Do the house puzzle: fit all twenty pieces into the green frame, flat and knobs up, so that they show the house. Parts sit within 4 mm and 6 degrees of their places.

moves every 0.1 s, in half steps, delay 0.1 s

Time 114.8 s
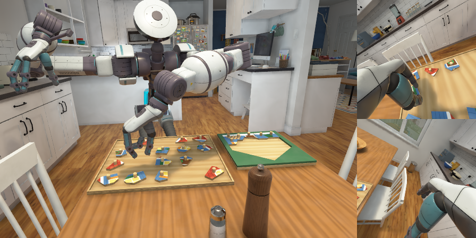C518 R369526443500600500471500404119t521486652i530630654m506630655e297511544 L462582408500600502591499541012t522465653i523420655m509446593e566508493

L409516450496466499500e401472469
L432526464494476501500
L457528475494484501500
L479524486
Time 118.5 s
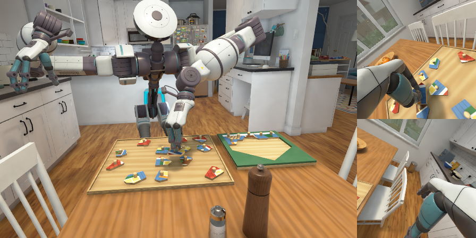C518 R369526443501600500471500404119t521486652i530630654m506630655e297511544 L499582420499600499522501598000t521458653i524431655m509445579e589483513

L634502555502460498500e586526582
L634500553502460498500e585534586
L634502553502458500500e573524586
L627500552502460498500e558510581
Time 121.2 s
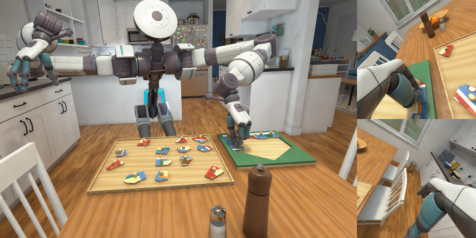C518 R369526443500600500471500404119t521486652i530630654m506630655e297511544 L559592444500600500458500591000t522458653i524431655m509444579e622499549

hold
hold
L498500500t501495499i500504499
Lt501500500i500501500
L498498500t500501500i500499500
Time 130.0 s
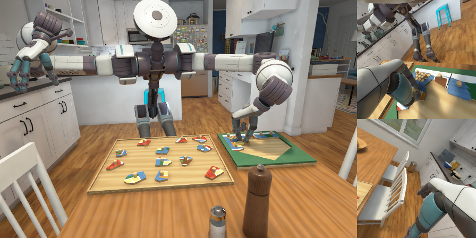C518 R369526443500600500471500404119t521486652i530630654m506630655e297510544 L568592455500600500578500437000t521455653i524427654m509444579e617521539

L494500501
hold
hold
hold
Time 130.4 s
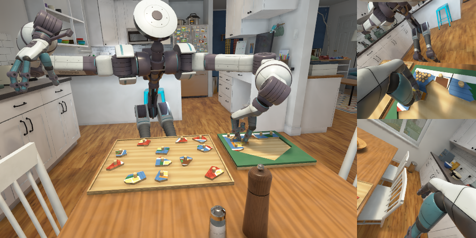C518 R369526443500600500471500404119t521486652i530630654m506630655e297510544 L567592455500600500578500437000t522456653i524428654m509444578e617521538

Lt501496499i500503499
Lt500499500i500499500
L500498502t500501500
Li500499500
Lt500501500i500499500
hold
L500496500t500505500i499495500m500500501
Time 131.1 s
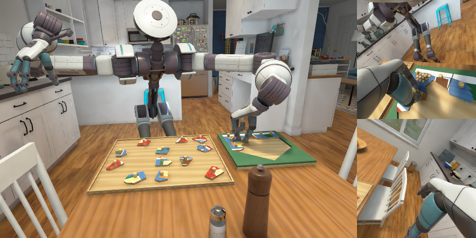C518 R369526443500600500471500404119t521486652i530630654m506630655e297510544 L567592456500600500578500437002t521458653i524426654m509444578e617521539

L500492498t500508499i499495500m500500502
L500478498t500506500m500501509e500484498
L498464498t500503500i500498501m500501506e500478498
L489454498500498500500m500501509e500478498
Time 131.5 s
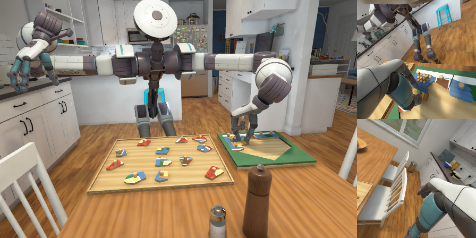C518 R369526443500600500471500404119t521486652i530630654m506630655e297510544 L567589455500600500578500437011t521464653i523421654m509445584e617520539

L475456495500494500500i500499500m500500507e497480492
L440470483500486500500e488488480
L404488473500478500500e480498467
L378500466500472500500m500500501e472502456
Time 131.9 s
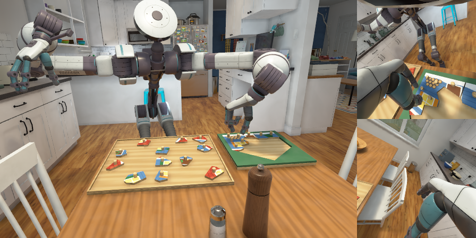C518 R369526443500600500471500404119t521486652i530630654m506630655e297510544 L558581453500600500582500443011t521465653i523420655m509446592e617516537

L369500461500470500500e467502453
L364498460498468500500e465500454
L363500462498468502500e460500448
L363500462498468502500e458498451
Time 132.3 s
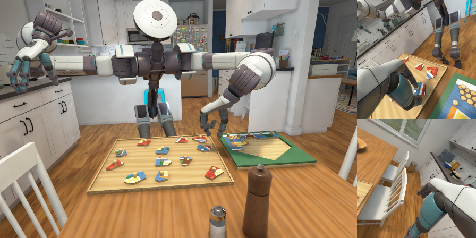C518 R369526443500600500471500404119t521486652i530630654m506630655e297510544 L531581445501600501593499462011t521465653i523420655m509446592e609516527

L363502460498468502500e454496449
L363500460496468503500e450492448
L363502460496468501500e443490445
L363500460496468501500e437486445
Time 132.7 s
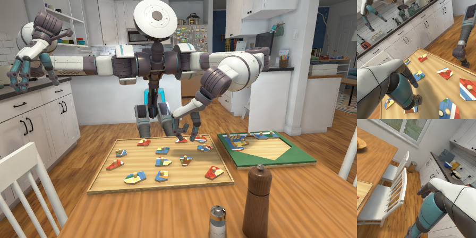C518 R369526443500600500471500404119t521486652i530630654m506630655e297511544 L502581437501600501599499484011t521465653i523420655m509446592e599514515

L363500460496470503500e431486444
L364500460496470503500e425480445
L364502460496468501500e419476446
L364500460496468501500e411470447
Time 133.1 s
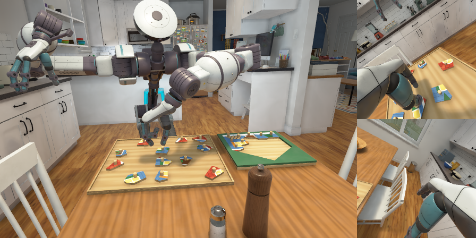C518 R369526443500600500471500404119t521486652i530630654m506630655e297511544 L473581429501600501600499506011t521465653i523420655m509446592e583511503

L367502463496470501500e406466452
L382506465496472501500e407466458
L399516472496476503500e419480466
L427528479496482503500e441496476
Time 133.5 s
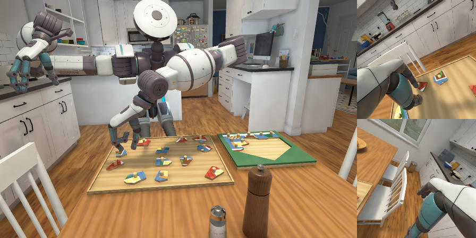C518 R369526443500600500471500404119t521486652i530630654m506630655e297510544 L447582422501600502596498527011t521465653i523420655m509446592e563504492

L452528484496488501500e456500484
L478524490e476500492
L491510496e491500498
hold
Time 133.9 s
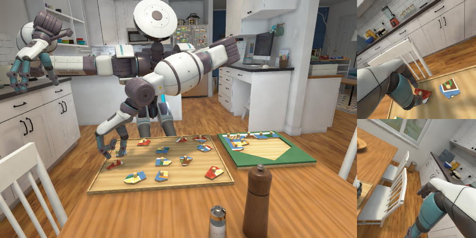C518 R369526443500600500471500404119t521486652i530630654m506630655e297510544 L438587419501600501594499534011t521464653i523420655m509446592e553503488

L500502500
hold
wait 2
L500508500
L500514500t500498500
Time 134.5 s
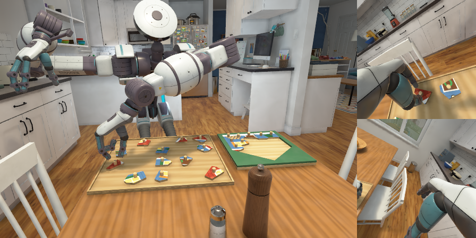C518 R369526443500600500471500404119t521486652i530630654m506630655e297510544 L438588419500600500594500534011t521464653i523420655m509446592e552504488

L498520500t500495500i500504500
L498520500
L500518500t500495500i500504500
L500514500t500496500i500504500
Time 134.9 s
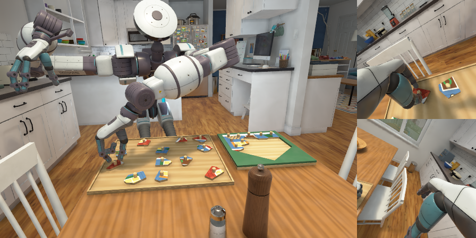C518 R369526443500600500471500404119t521486652i530630654m506630655e297510544 L438591419500600500594499534006t521461653i523422655m509446592e552506488

L500510500t500496500i500504500
L500508500t500496500i501504500
Lt500496500i501505500
Lt500497499i500502499
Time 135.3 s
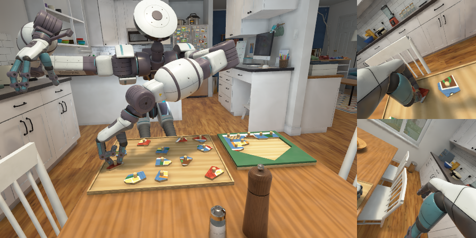C518 R369526443500600500471500404119t521486652i530630654m506630655e297510544 L438593419500600500594500534001t521457653i524426655m509446592e552508487

Lt501494498i501506498m500500497
L500500500t501491497i501508497m500501496
L500482500e500482502
L502460500500498500500i501509497m500500496e503470504
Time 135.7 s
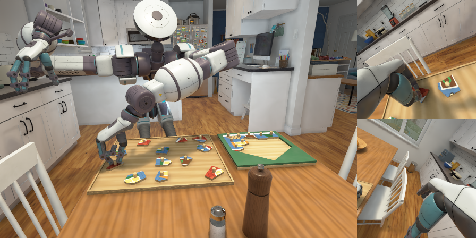C518 R369526443500600500471500404119t521486652i530630654m506630655e297510544 L438593419500600500594500534000t522456653i524427655m509446590e552508488

L510446500500496500500m500500496e514462510
L527446503500492500500m500500496e530458517
L565466508500482500500m500500496e552450527
L601484510500470500500e575438543
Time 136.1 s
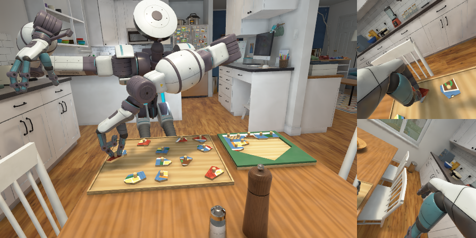C518 R369526443501600500471500404119t521486652i530630654m506630655e297511544 L440584419500600500593500537000t522455653i524428654m509446585e555500489

L631496515500462500500m500500496e585428555
L641498517502460500500e583426562
L644498518502458500500e577432565
L643498516500458500500m500499498e586458570
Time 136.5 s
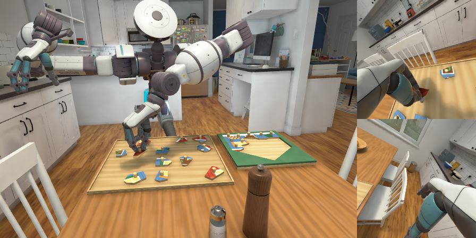C518 R369526443501600500471500404119t521486652i530630654m506630655e297511544 L465582422500600500581500559000t522455653i524428654m509446581e571486500

L642500519500458500500e601498573
L644502518502458500500e601516575
L643500516502458500500e598528578
L643500516502458498500e590530579
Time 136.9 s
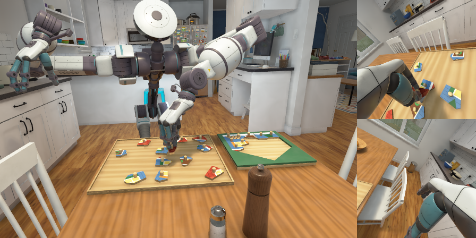C518 R369526443501600500471500404119t521486652i530630654m506630655e297510544 L495582426499600500559501581000t522455653i524428654m509445579e591483515

L641502517502458498500e580522581
L641500517500458498500e565506579
L643500516500456498500
L641500517502458498500e562532580
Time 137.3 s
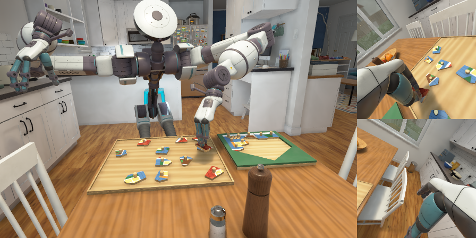C518 R369526443501600500471500404119t521486652i530630654m506630655e297510544 L526582429499600500532500595000t522455653i524428654m509445579e609487532

L637500515502460498500e554542573
L628504513502462498500e543528565
L603510509500468498500e527512548
L577520508500476498500
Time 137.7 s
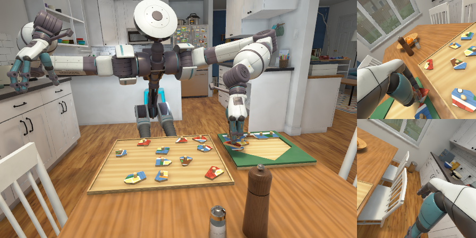C518 R369526443501600500471500404119t521486652i530630654m506630655e297511544 L555582432499600500502500600000t522455653i524428654m509445579e620494549

L548530505502486498500
L527536501502494498500
L510528500
L502514500
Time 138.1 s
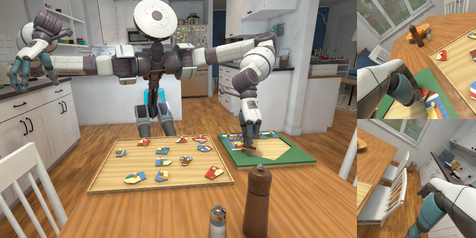C518 R369526443500600500471500404119t521486652i530630654m506630655e297510544 L566587433499600500491500600000t522455653i524428654m509445579e623497553

hold
hold
hold
L500502500500498500500
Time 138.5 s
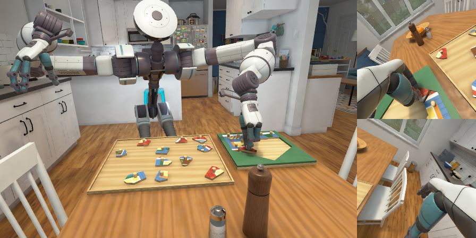C518 R369526443500600500471500404119t521486652i530630654m506630655e297510544 L567589433500600500490500600000t522455653i524428654m509445579e623498553

hold
hold
hold
L500500500500504500500
L500502500500508500500
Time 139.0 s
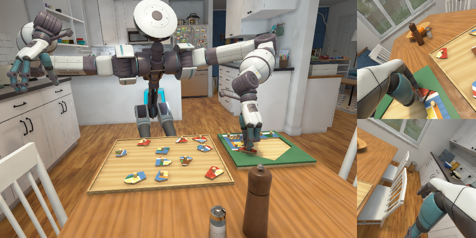C518 R369526443500600500471500404119t521486652i530630654m506630655e297510544 L567589433500600500490500599000t522455653i524428654m509445579e623498553

L502506500
L502510500
L500512500
L498510500
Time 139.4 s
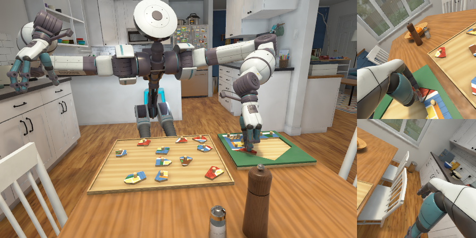C518 R369526443500600500471500404119t521486652i530630654m506630655e297510544 L567591433500600500493500600000t522455653i524428654m509445579e623499553

L498506498
L496504499e497498494
Le497492496
L496502501
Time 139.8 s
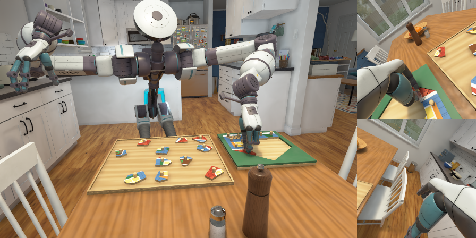C518 R369526443500600500471500404119t521486652i530630654m506630655e297510544 L566592433500600500493500600000t522455653i524428654m509445579e623499552

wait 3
L500500500t501496499i501504499
L500498500t500499500i500500501
Lt500501500i500499500
Lt500501500
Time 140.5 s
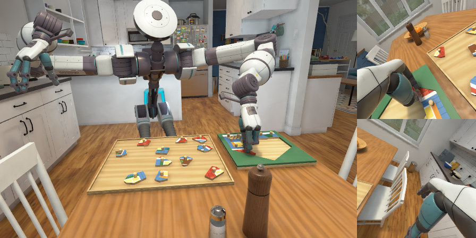C518 R369526443500600500471500404119t521486652i530630654m506630655e297510544 L566592433500600500493500600000t522456653i524427655m509445579e623499552

Lt500501500i500499499
L500498500t500501500i500499500
L500496500t500505500i499495500m500500501
L500490500t500507500i499494500m500502504
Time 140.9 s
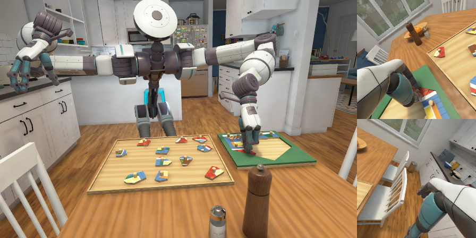C518 R369526443500600500471500404119t521486652i530630654m506630655e297510544 L566592433500600500493500600002t521458653i524426654m509445579e623499552

L500478500m500501509
L498464498t500503500i500498500m500501507
L493456493500506500500
L483458485500512500500m500500503
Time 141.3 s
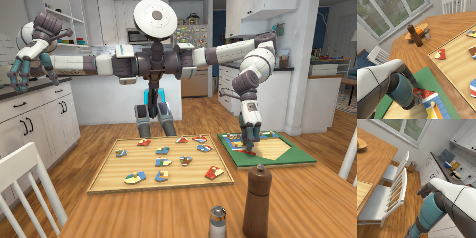C518 R369526443500600500471500404119t521486652i530630654m506630655e297510544 L566587433500600500493500600010t521464653i523420655m509447586e623497553

L461472464500528500500e479482465
L437488445500542500500m500500503e467482441
L422498431500554500500m499500503
L415500424500560500500
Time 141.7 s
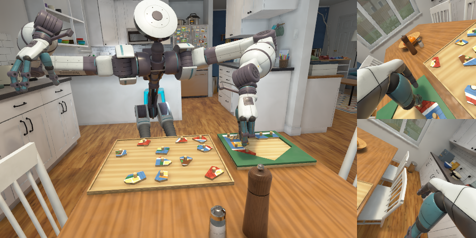C518 R369526444500600500471500404119t521486652i530630654m506630655e297511544 L558581427500600500512500599010t521464653i523420655m509447589e619493546

L413502423500562502500m500499502
L413502425500560502500m500499502
L420510431498554502500e446558418
L432518441498546502500e448558430
